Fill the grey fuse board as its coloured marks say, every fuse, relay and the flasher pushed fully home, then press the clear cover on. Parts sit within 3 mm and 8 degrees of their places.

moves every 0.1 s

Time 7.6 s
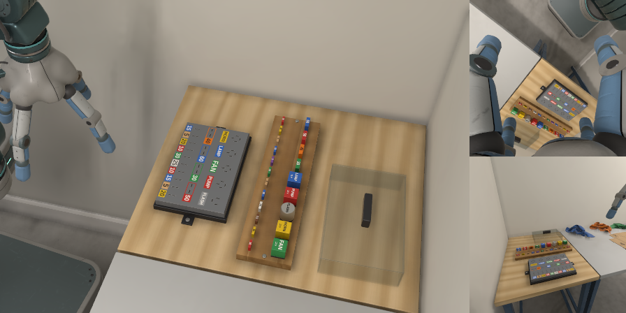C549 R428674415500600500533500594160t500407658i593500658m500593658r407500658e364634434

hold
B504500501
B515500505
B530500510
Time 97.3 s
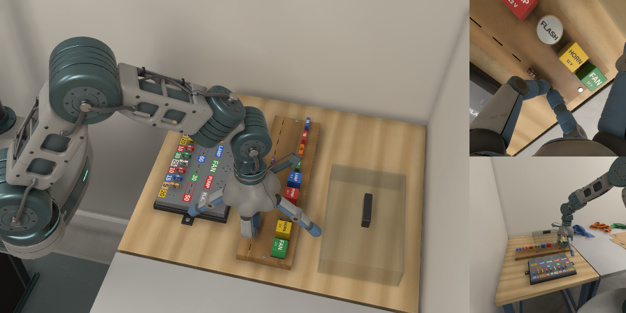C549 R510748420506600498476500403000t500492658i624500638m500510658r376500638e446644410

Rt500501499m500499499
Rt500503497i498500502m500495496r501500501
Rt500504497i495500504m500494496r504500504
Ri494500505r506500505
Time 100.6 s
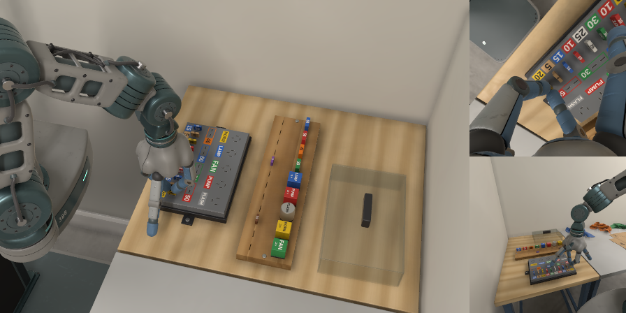C549 R467744442502600506597500476000t500492657i607500651m500511657r386500647e419633407

R500511499
R500513499
R500513499
R500511500
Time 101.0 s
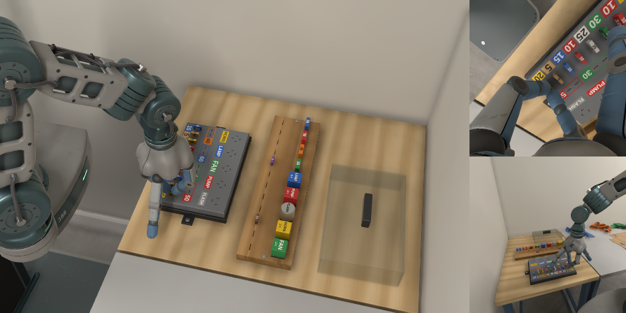C549 R467745442502600507597499476000t500492657i607500651m500511657r386500647e420634408

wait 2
R500505500t500501499i502500499m500496498r499500499
R500500500t500492500i508500495m500505499r495500496
R500499500t500482501i515500490m500515501r493500495
R500498500t500480501i515500489m500519501r492500493
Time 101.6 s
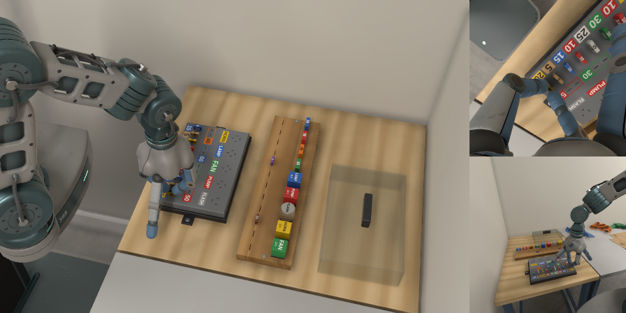C549 R467745442502600506597500476005t500488657i611500648m500512656r384500645e419634408

Rr494500494
R502499499
R510497494t500498500
R522494487
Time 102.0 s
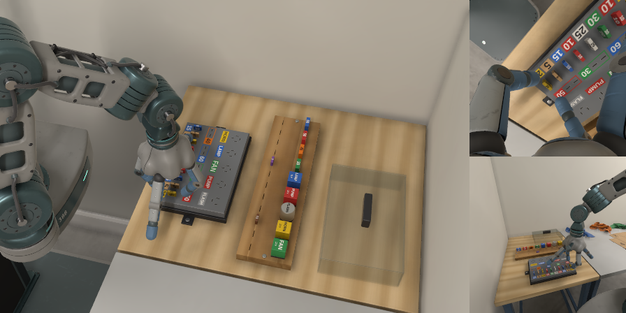C549 R469744441502600506597500476039t500471658i624500639m500529657r377500639e420634408

R539492477499500501500e517508498
R554491469498500501500
R564493461497500500500
R571496459497500500500
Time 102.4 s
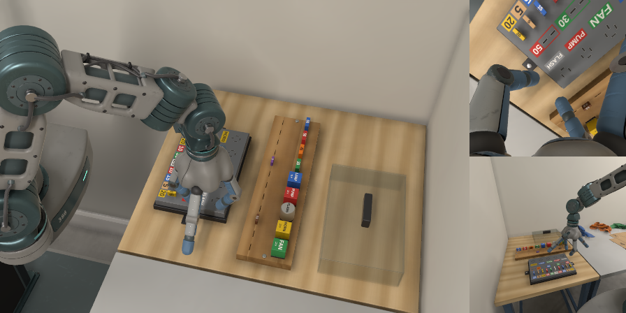C549 R490741428500600504597500476040t500471658i624500638m500530657r376500638e431638407

R570499459497500500500
R565500462497500500500
R553501469
R539501477498501499500
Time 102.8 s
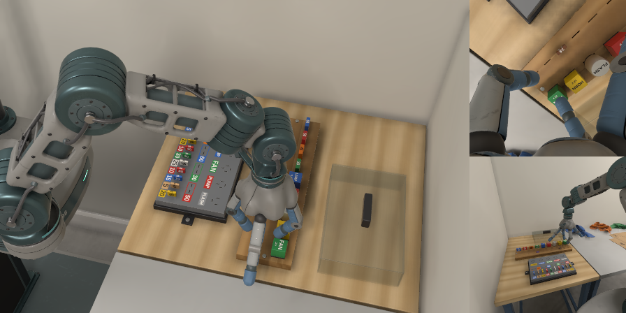C549 R517740412499600501597501476040t500471658i624500638m500530658r376500638e451646406

R522502488
R509504497
R502509500
R500513500
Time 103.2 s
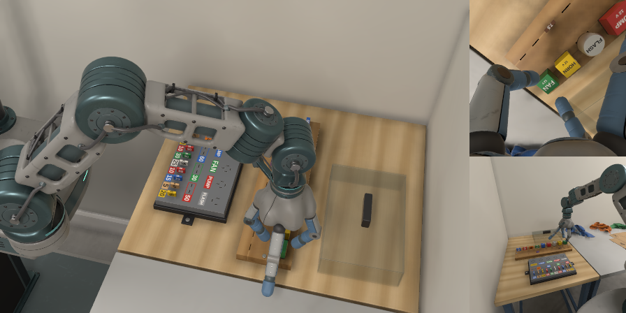C549 R523742409500600500597500476040t500471658i624500638m500530658r376500638e456649406

R500514500
R500512501
hold
hold
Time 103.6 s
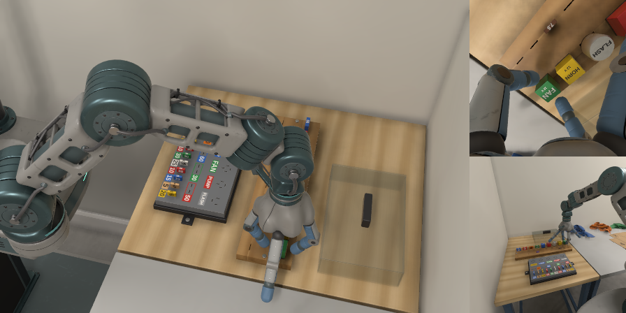C549 R523747409500600500597500476040t500471658i624500638m500530658r376500638e458651406

hold
Rt500505500m500495500
hold
Rt500505500m500495500
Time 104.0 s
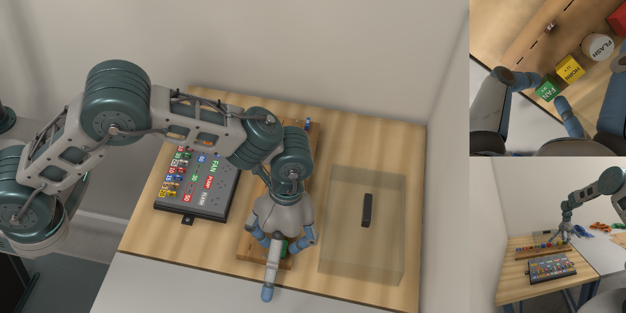C549 R523747409500600500597500476032t500475658i624500638m500526658r376500638e458651406

Rt500505500m500495500
Rt500505500m500495500
Rt500505500m500495500
Rt500501499m500498499
R500501500t500503498i498500502m500495497r502500502
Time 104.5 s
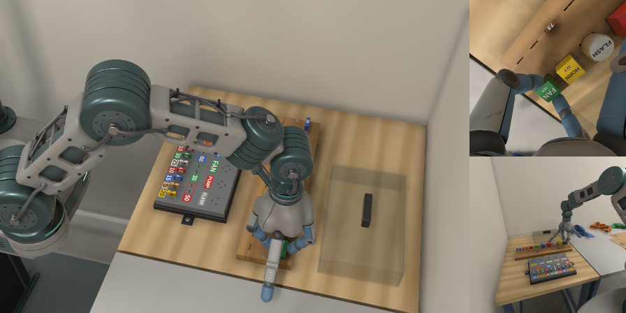C549 R523747409500600500597500476025t500479658i624500638m500523658r376500638e457651406

R500494500i496500503r504500503
R500482500t500505499i495500504m500494498r505500504
R499473501i495500504r505500504
R498473504i493500505r507500505
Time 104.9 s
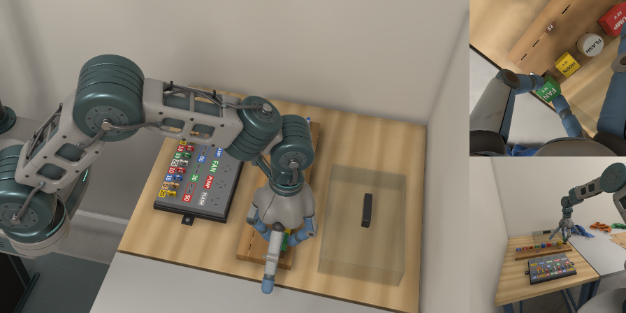C549 R522739409500600500597500476024t500480658i618500643m500523658r382500643e455648406

R493479515
R485485531t500503498i494500504r505500504e484492509
R476490548
R469495560
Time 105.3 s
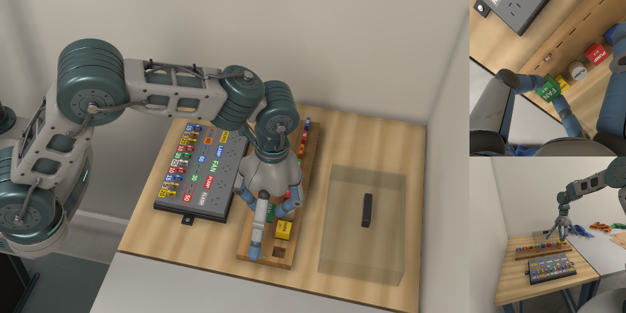C549 R515733424501600500597499475024t500480657i612500647m500523658r387500647e449644410

R466500567
R465504569
R467508563
R472513554
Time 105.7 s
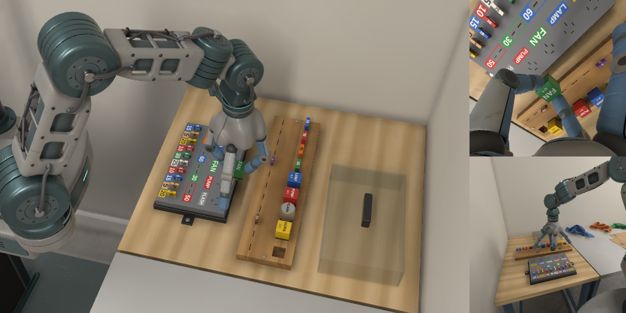C549 R500736452500600499597499475024t500479657i612500647m500523658r388500648e443640420

R480515538
R489514521
R496509508
R499504502
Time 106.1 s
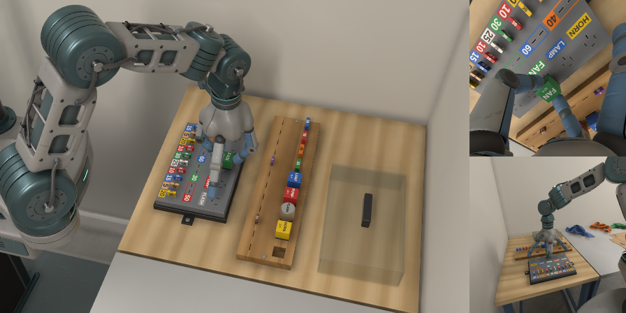C549 R496741460500600499597500476024t500479657i612500647m500523658r388500648e443641425

R500501500
hold
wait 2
Rt500506498i501500500m500488495
R500501500t500517491m500472484
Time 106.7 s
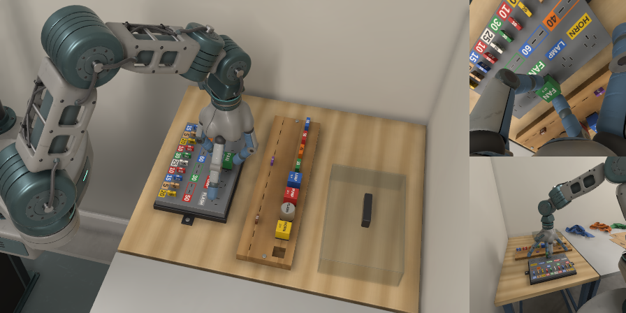C549 R496741460500600500597500476024t500479657i612500647m500522658r388500648e443641425

R500503500t500529482i497500502m500457468r502500501
R500505500t500535475i493500504m500451457r505500503
R500505500i493500505m500451457r507500504
R500504500t500533477i493500504r507500504
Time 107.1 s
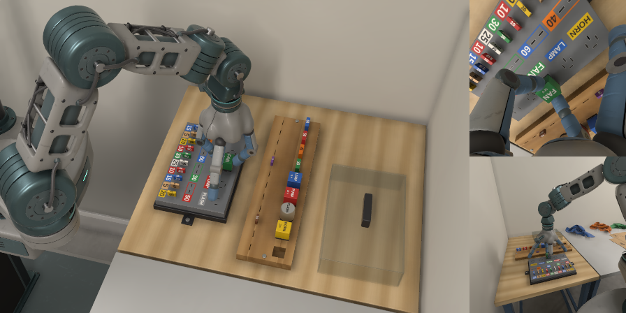C549 R496742460500600500597500476020t500481656i607500651m500521657r392500650e444642426

R500505500i492500504r507500504
R500507500i496500502r508500504
R500509500i495500502
R499512499
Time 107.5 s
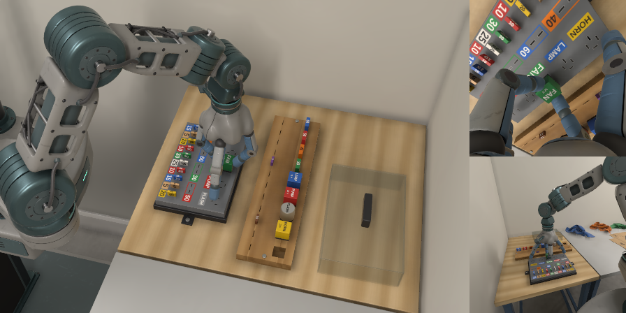C549 R496744461500600500597500476020t500482656i601500654m500521657r400500655e445642426

R499514499
R499515499
hold
hold
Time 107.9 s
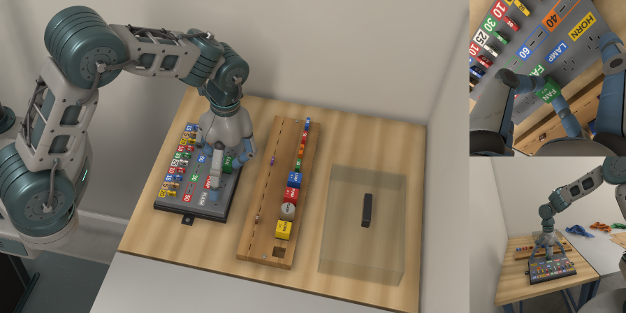C549 R496745460501600500597499475020t500481656i598500655m500520657r402500655e445642426

R500505500t500527484m500461472
R500500500t500510496m500485493
R500499500t500499500m500501500
Rt500497500m500503500
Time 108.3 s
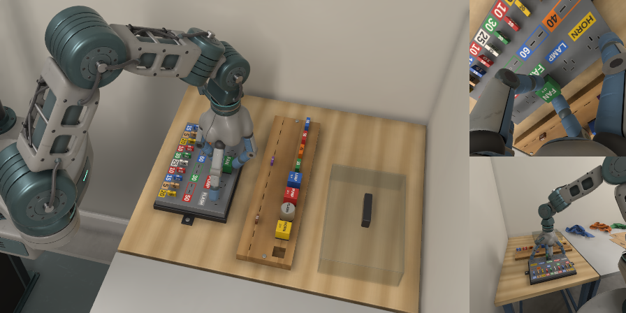C549 R496745460500600500597500476023t500480657i598500655m500522657r402500655e445642426

R500499500t500495499m500504499
Rt500493500i512500494m500507500r488500493
R500496500t500493501i518500489r485500491
R500493499t500496501i515500491r481500488
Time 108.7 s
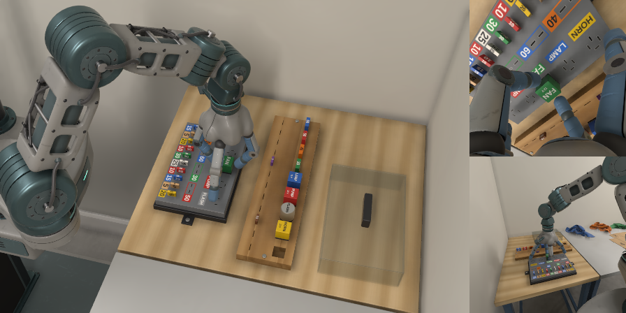C549 R496744460500600500597500476037t500472657i607500651m500528657r393500651e444642426

R500489500i513500490r486500490
R503488499i509500493r489500492
R516490496i507500494
R533493492i504500497r496500497
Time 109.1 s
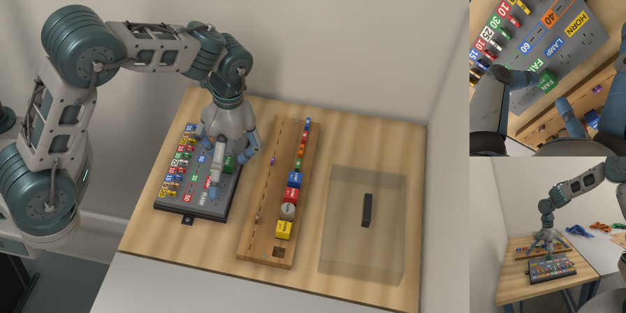C549 R497740460500600500597500476040t500471657i619500642m500530657r379500641e444641425

R554497488i503500498
R568499484r499500499e544525506
R567501484i502500499e544527506
R555502486e537525505
